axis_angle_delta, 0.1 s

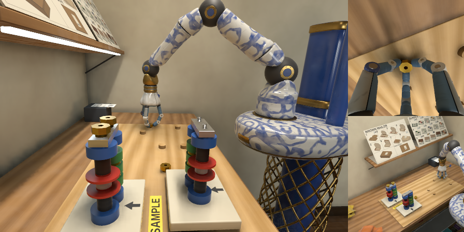R 488 -294 26, 0 0 -100, -40 92 -1, 25, tips 0 -21 145, 18 11 145, -17 10 145. Base. Camera 713 600 300, -35 -91 -25, -94 35 4

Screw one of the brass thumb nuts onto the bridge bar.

position: 0.0 0.0 0.0; gripper: 0.9; thumb: 0.0 0.6 -0.2; index: -0.7 -0.5 -0.3; middle: 0.7 -0.5 -0.3
base: 0.0 0.0 0.0
